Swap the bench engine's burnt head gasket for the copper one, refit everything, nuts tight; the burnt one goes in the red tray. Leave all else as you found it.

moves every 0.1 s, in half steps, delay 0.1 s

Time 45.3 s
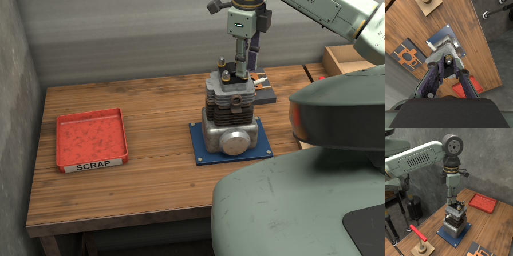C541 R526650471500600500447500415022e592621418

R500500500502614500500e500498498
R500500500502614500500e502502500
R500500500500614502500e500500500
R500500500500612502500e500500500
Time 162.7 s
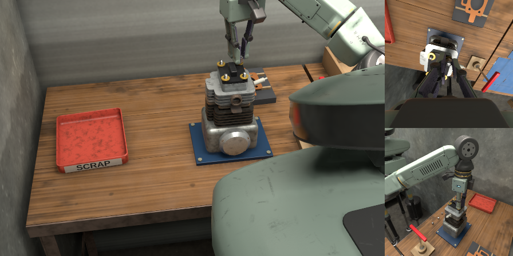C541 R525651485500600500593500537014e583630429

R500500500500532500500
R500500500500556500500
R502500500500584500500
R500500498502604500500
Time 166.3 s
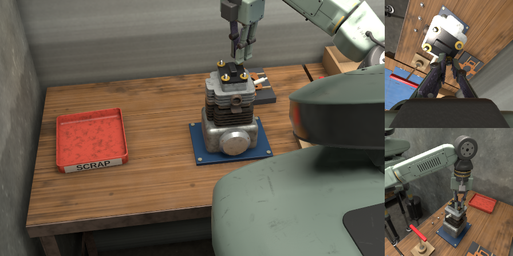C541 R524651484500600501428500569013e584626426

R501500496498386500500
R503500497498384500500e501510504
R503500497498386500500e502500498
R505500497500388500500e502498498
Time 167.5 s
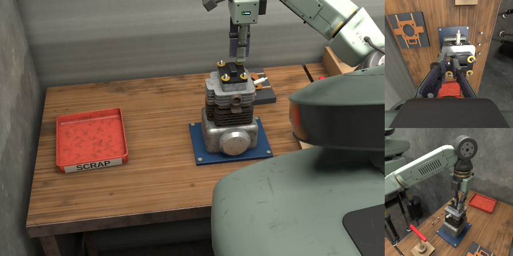C541 R525651484500600500518500402013e584630429

R501500504500386500500e498498500
R501500504500384500500e500500500
R499500506502384500500e498500502
R499500506502386500500e500500500
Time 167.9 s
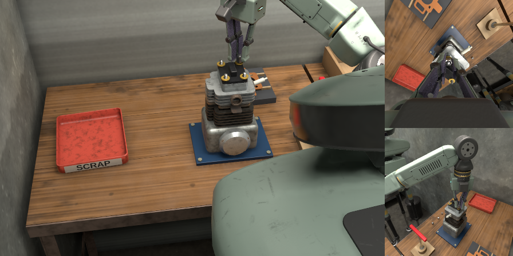C541 R525651484500600499585500447013e583630429

R499500504502386500500e498498502
R497500503502394500500e498498500
R497500503502430500500
hold
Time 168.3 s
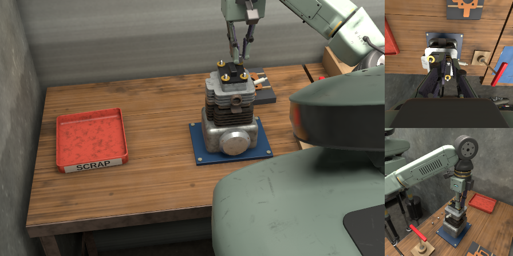C541 R525650484500600500597500526013e583630429

hold
hold
R497500503500502500510
R497500503500508500508
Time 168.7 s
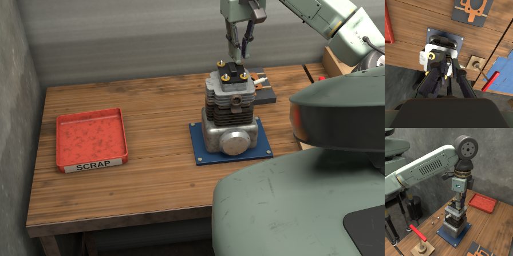C541 R525650484500600500593500536013e583630429

R500500500502530500500
R502500498502556500500
R502500498500584500500
R500500500500602502500
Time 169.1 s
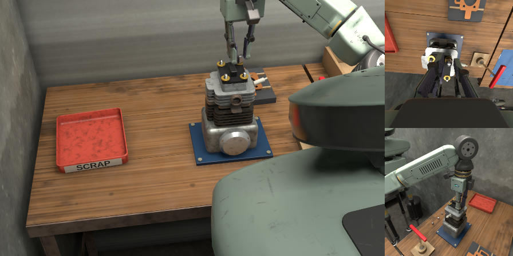C541 R525650485500600500599500515021e583629428

R500500498500610502500
R500500498500610500500
R500500498500614500500e500468480
R500500500500614500500
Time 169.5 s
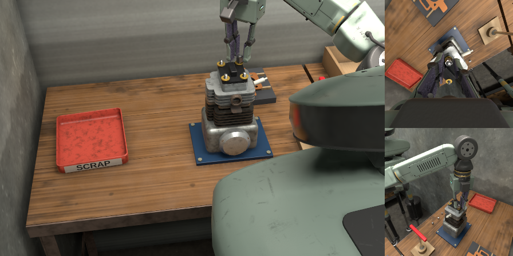C541 R525651484500600500581500441021e584625425

R500500500500614500500e499490494
R500500500502612500500e502502500
R500500500500612500500e502506502
R500498500500616500500
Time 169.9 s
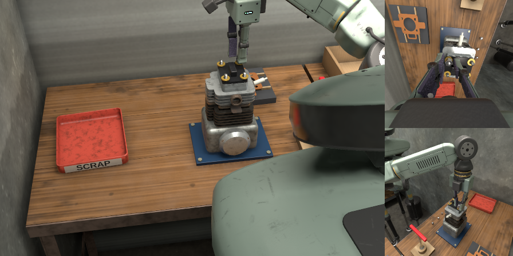C541 R525651484500600500511500401021e584621423

R498500500500612502500e502500500
R500500500502612500500e502500498
R502502500500612500500e502506502
R500500500500614500500e500500500
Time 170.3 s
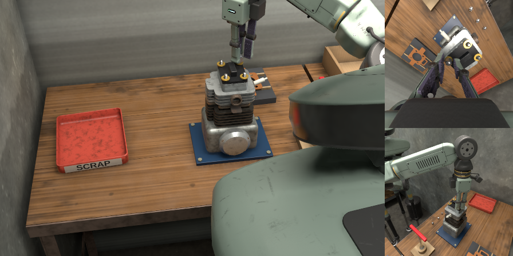C541 R525651484500600500434500425021e584621423

R498500500500614500500e502504502
R500500500500614500500
R500500500500614500500e500504502
R500500500500614500500
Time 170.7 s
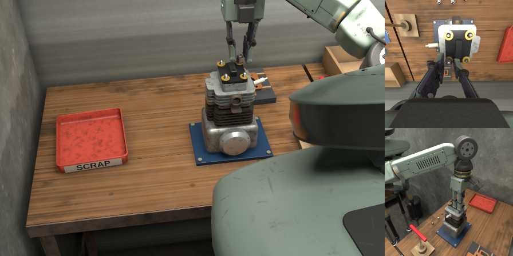C541 R525651484500600500400500499021e584621423

R498500500500614500500e500502500
R500498500500614500500e502502498
R500500500500614500500e502504502
R498500500500612500500e500500500
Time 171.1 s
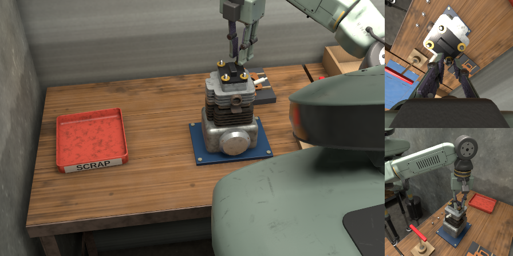C541 R525650484500600500432500573021e583621423

R496500499500608500500
R498500502500596500487e498500500
R500500502500560500500
Re503510505
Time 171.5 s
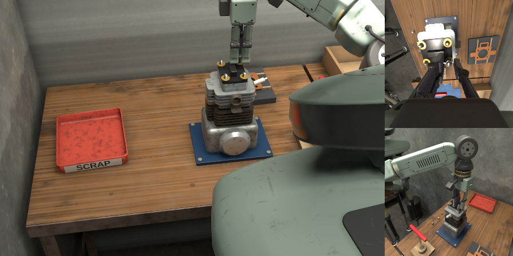C541 R524650484500600500503500600021e583620423

R500500498500482500500
R500500498500448500500
R498500498500418500500
R498500498500398500494
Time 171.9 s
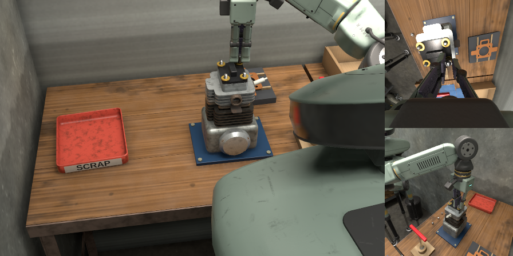C541 R525651484500600500496500600014e584623424

R499500496500388500500
R501500496500386500500
R501500496498384500500
R501500496498384500500
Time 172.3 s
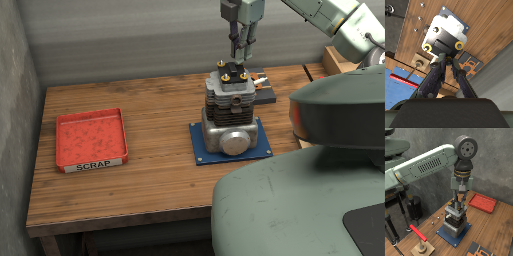C541 R524651484500600501427500568013e584627427

R501500496498384500500e498514508
R503500497500386500504e502504500
R503500497500384500500e502500498
R504500499498384498500e500500500
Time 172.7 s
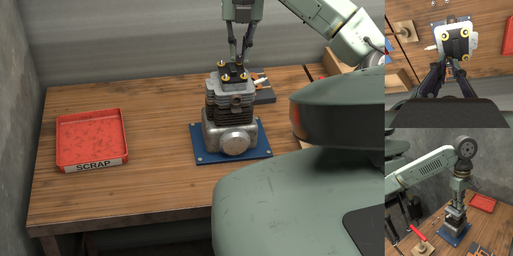C541 R524651484500600501400500492013e584630429

R504500499498386498500e500500500
R504500499500384498500e500500500
R504500501500384500500e502500498
R504500501500384500500e500498500
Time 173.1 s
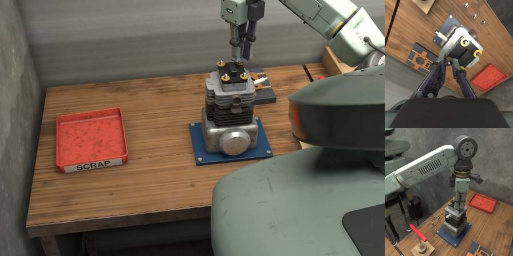C541 R525651484500600501439500421013e584630429

R503500503500384498500e498498502
R503500503500386498500e498498502
R503500505500384498500e498498500
R503500505500384500500e498498500
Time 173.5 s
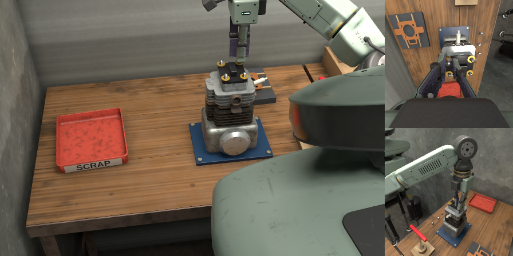C541 R525651484500600500518500402013e584630429

R501500504500386500500e498500500
R501500504500386500500e498500502
R499500504502384498500e498498502
R499500504502386500500e500498500
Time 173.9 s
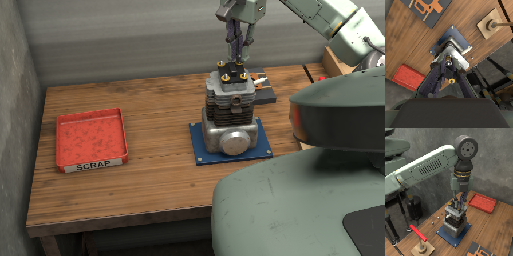C541 R525651484500600499585500447013e583630429

R499500504502386500500e500498500
R497500503500392500500e498500502
R497500503500432500500
hold
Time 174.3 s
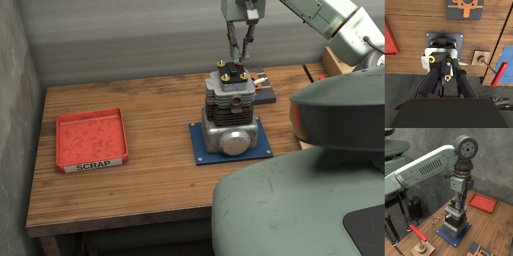C541 R525650484500600500597500525013e583630429

R497500503502494500500
hold
R497500503502500500510
R497500503502502502508
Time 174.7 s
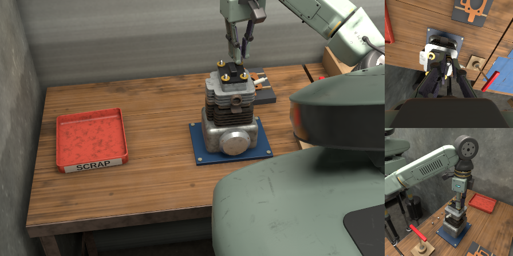C541 R525650484501600500593499536013e583630429

R500500502500508502500
R502500498500530500500
R500500498500554500500
R500500498500582500500
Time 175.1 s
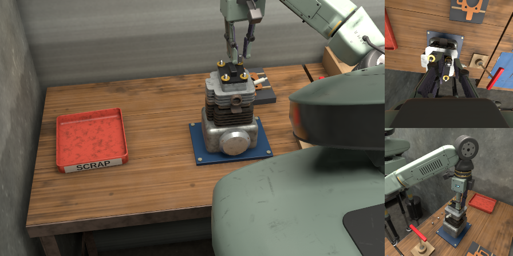C541 R525650485500600500598500521021e583630429

R502500498500602500500
R500500498500610500500
R500500500500612500500e500470480
R500500500500612500500
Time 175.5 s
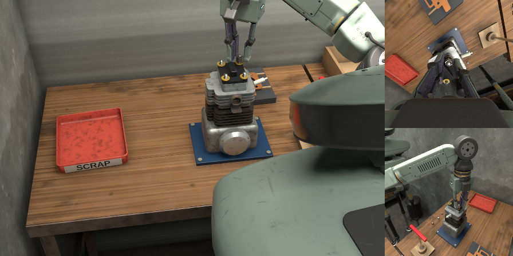C541 R525651484500600500587500450021e584626426

R500500500502614500500
R500500500502614500500e501494494
R500500500500612502500e502502500
R500500500500612502500e502506502
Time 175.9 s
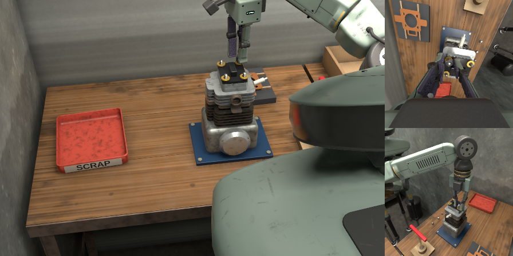C541 R525651484500600500521500402021e584621423

R500500500500614500500
R498500500500612500500e500500500
R500500500500614500500
R500502500500612500500e502506502
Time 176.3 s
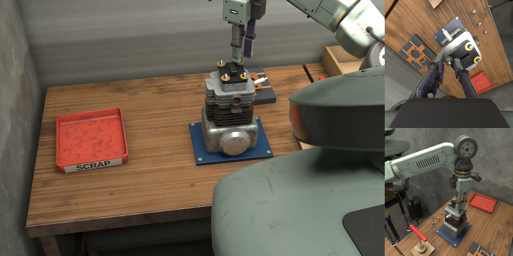C541 R525651484500600500442500419021e583621423

R500500500500614500500
R500500500500612500500e501506504
R500500500500614500500
R500502500500612500500e503508503
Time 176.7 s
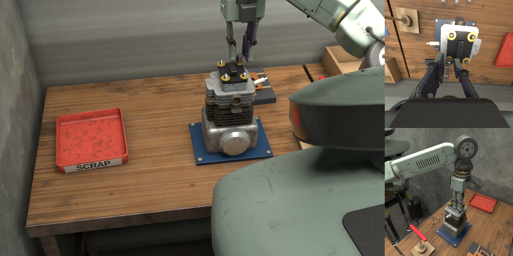C541 R525651484500600500401500488021e583621423

R500500500500616500500
R498500500500614500500e500500500
R500498500502614500500e500498498
R498500500500614500500e500504502
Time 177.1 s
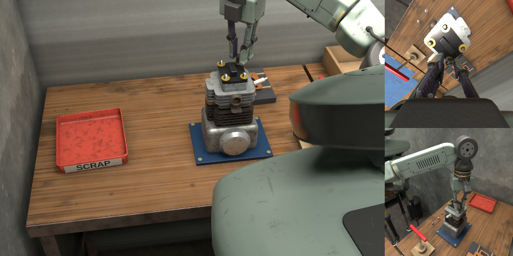C541 R525651484500600500425500567021e583621423

R498500500500612500500e500502500
R498500500500606500500
R500500500500594500486e500500500
R500500502500562500500
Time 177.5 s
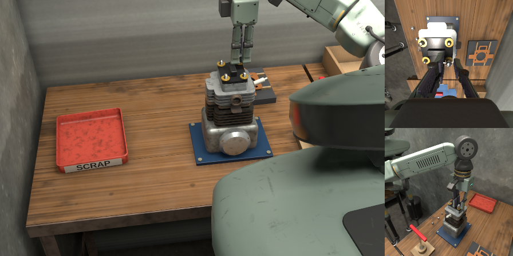C541 R524651484500600500495500600021e583620423

hold
R500500500500492500500
R500500498500470500500e503514507
R500498498500436500500
